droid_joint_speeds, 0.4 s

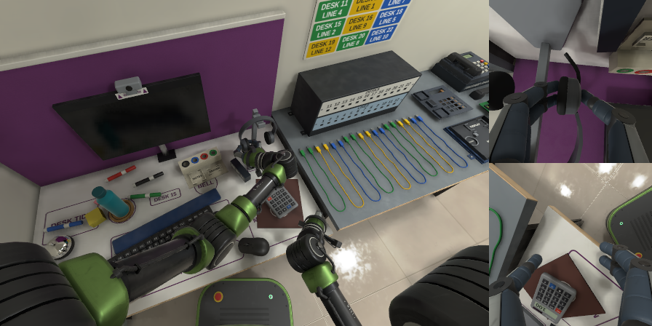R joints -27 -36 130 -51 -66 -117, 325 -231 810, 21 -20 -96, -85 45 -28, 87, tips 0 -52 145, 12 51 146, -12 51 147. L joints -40 28 58 -66 -102 -11, 658 -3 862, 82 30 -49, -35 94 0, 25, tips 0 20 145, 12 -23 146, -12 -22 146. Torso joints 605. Base. Head 0 57. Camera 102 -2 1597, 54 0 -84, 0 -100 0

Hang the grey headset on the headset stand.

[0.00, 0.00, 0.00, 0.00, 0.00, 0.00, 0.31, 0.000, 0.000, 0.000, 0.000, 0.000, 0.000, 0.000, 0.000, 0.000, -0.01, -0.02, 0.05, 0.00, -0.02, -0.03, 0.78, 0.000, 0.053, 0.018, 0.000, -0.051, 0.017, 0.000, -0.048, 0.015, 0.000, 0.000, 0.000, 0.000, 0.00, 0.00]
